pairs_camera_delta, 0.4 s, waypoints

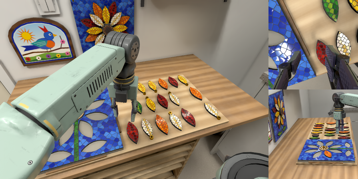R -34 84 510, -2 76 64, 99 9 -7, 50. Base. Camera 485, 1 -76 -65

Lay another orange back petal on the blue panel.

position x=+132 y=+9 z=+15 rotation rx=+0.3 ry=-15.3 rz=-13.7 | base forward=+0 left=+0 turn_left=+0.0
